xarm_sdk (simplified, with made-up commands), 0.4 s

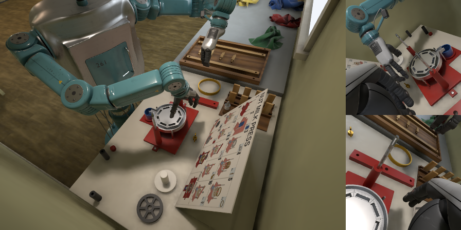R 516 83 925, -3 -22 -98, 1 98 -22, 96, tips 15 -12 123, 21 105 125, 4 106 125. L 451 295 1008, 0 0 -100, -35 94 0, 4, tips 15 -37 124, 22 -56 126, 4 -56 125. Base. Camera 862 -243 1482, -49 39 -78, 68 73 -6
right.set_servo_cartesian([515.8, 83.4, 924.7, -167.4, -1.7, 179.3])
right.set_gripper_position(850)
right.move_thumb(14.9, -12.3, 122.8)
right.move_index(21.3, 104.5, 124.6)
right.move_middle(4.1, 106.1, 125.4)
left.set_servo_cartesian([450.5, 294.8, 1007.9, -179.9, 0.2, -159.5])
left.set_gripper_position(35)
left.move_thumb(14.9, -37.1, 124.3)
left.move_index(21.6, -56.0, 125.6)
left.move_middle(4.2, -56.1, 125.0)
base.move(0.0, 0.0, 0.0)

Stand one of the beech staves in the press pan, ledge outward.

right.set_servo_cartesian([515.7, 83.2, 925.0, -167.4, -1.8, 179.3])
right.set_gripper_position(849)
right.move_thumb(15.0, -12.4, 122.7)
right.move_index(21.3, 105.8, 124.1)
right.move_middle(4.3, 106.3, 125.5)
left.set_servo_cartesian([450.6, 294.8, 968.7, -179.9, 0.2, -159.5])
left.set_gripper_position(34)
left.move_thumb(15.0, -36.8, 124.7)
left.move_index(21.6, -56.2, 125.7)
left.move_middle(4.2, -56.2, 125.0)
